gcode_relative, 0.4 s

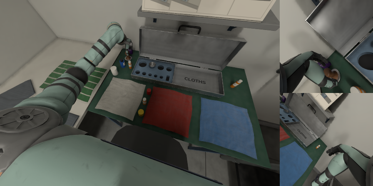R 297 -458 324, 0 0 -100, 100 0 0, 81, tips 13 -10 103, 18 89 104, 3 90 105. L 652 278 102, 0 -1 -100, -100 -2 0, 53, tips 13 -7 105, 18 -73 105, 4 -73 105. Base. Head 17 54. Camera 128 21 542, 44 17 -88, 29 -96 -4

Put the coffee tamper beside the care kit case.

T2 G91 G1 X20.8 Y26.5 Z-24.1 A0.4 B-0.1 C1.5 S53.8
